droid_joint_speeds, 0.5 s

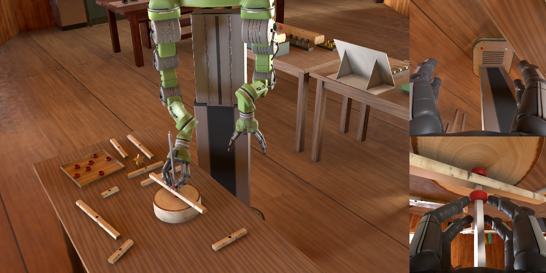R joints -28 -25 25 95 131 77 113, 477 -104 133, 63 -13 -77, 21 98 0, 26, tips 18 -19 147, 18 22 147, -18 14 146, -18 -16 145. L joints -8 -55 45 116 130 134 -132, 251 173 187, 0 0 -100, 0 -100 0, 126, tips 18 74 147, 18 -74 147, -18 -74 147, -18 74 147. Torso joints 831. Base. Camera 1833 368 1131, -85 -21 -48, -20 98 -6

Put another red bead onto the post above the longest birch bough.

[0.00, 0.02, -0.04, -0.05, 0.01, -0.07, 0.05, 0.91, 0.000, -0.002, 0.001, 0.000, 0.002, 0.001, 0.000, 0.004, 0.001, 0.000, -0.005, 0.002, 0.00, 0.00, 0.00, 0.00, 0.00, 0.00, 0.00, 0.00, 0.000, 0.000, 0.000, 0.000, 0.000, 0.000, 0.000, 0.000, 0.000, 0.000, 0.000, 0.000, 0.000, 0.000, 0.000, 0.000]
